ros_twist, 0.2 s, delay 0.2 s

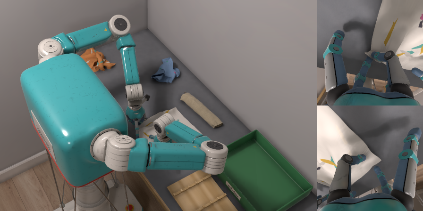R 307 -149 26, 0 2 -100, -100 -1 0, 30, tips 0 -22 123, 93 0 112, 0 22 123, -96 0 108. L 295 55 27, 0 -1 -100, 90 -44 1, 0, tips 0 13 121, 75 0 122, 0 1 123, -85 0 118. Base. Camera -270 -937 1484, 37 53 -76, 83 -55 2

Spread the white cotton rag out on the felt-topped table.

right_twist: {linear: {x: 0.001, y: 0.000, z: -0.025}, angular: {x: 0.00, y: 0.00, z: 0.00}}
right_gripper: {position: 0.030}
right_thumb: {thumb_x: 0.000, thumb_y: 0.000, thumb_z: 0.000}
right_index: {index_x: 0.000, index_y: 0.000, index_z: 0.000}
right_middle: {middle_x: 0.000, middle_y: 0.000, middle_z: 0.000}
right_ring: {ring_x: 0.000, ring_y: 0.000, ring_z: 0.000}
left_twist: {linear: {x: 0.000, y: 0.000, z: 0.000}, angular: {x: 0.00, y: 0.00, z: 0.00}}
left_gripper: {position: 0.000}
left_thumb: {thumb_x: 0.000, thumb_y: 0.000, thumb_z: 0.000}
left_index: {index_x: 0.000, index_y: 0.000, index_z: 0.000}
left_middle: {middle_x: 0.000, middle_y: 0.000, middle_z: 0.000}
left_ring: {ring_x: 0.000, ring_y: 0.000, ring_z: 0.000}
cmd_vel: {linear: {x: 0.000, y: 0.000}, angular: {z: 0.00}}
